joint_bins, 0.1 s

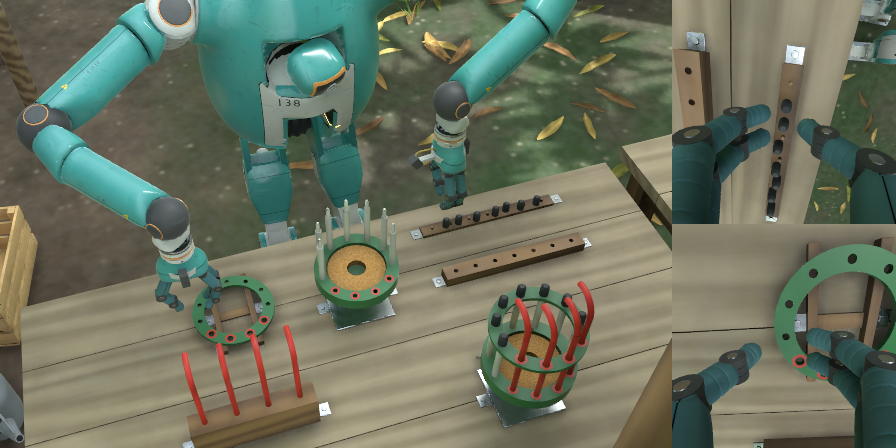R joints 61 71 -55 101 80 -82 -48, 464 -323 78, 1 0 -100, 0 100 0, 37, tips 0 -28 146, 12 27 147, -12 27 147. L joints 101 72 -104 127 81 -60 81, 382 211 105, 7 -2 -100, -99 -8 -7, 22, tips 0 20 145, 12 -19 147, -12 -19 147. Torso joints 467. Base. Camera 1363 -259 1273, -63 16 -76, 28 96 -4

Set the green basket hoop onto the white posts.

128 128 128 128 128 128 128 76 128 128 128 128 128 128 128 128 128 123 127 127 126 122 131 128 44 128 128 128 128 128 128 128 128 128 128 128 128 128
